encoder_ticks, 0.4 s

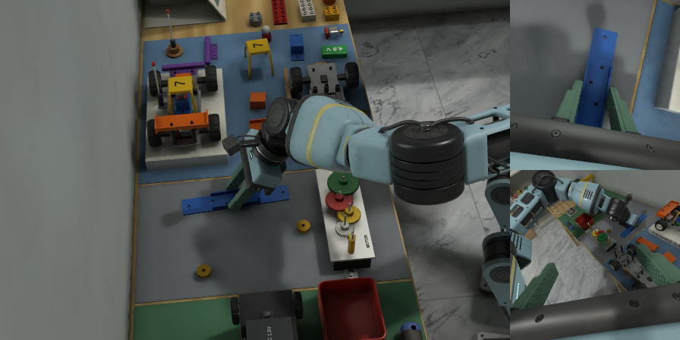R joints 108 30 -30 123 -82 80 16, 409 -38 1157, 15 87 -48, 97 -22 -10, 110. L joints -45 137 56 91 -117 56 84, 664 330 799, 50 20 -84, 37 -93 0, 35. Torso joints 329. Base. Camera 373 1171 1887, 18 -63 -75, -97 -23 -5
3274,2392,1709,3443,1117,2961,2233,110,1534,3611,2682,3086,715,2680,3005,35,329,0,0,2048

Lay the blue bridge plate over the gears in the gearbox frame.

3276,2392,1710,3443,1118,2962,2234,110,1569,3598,2702,3102,747,2715,2973,22,328,0,0,2048
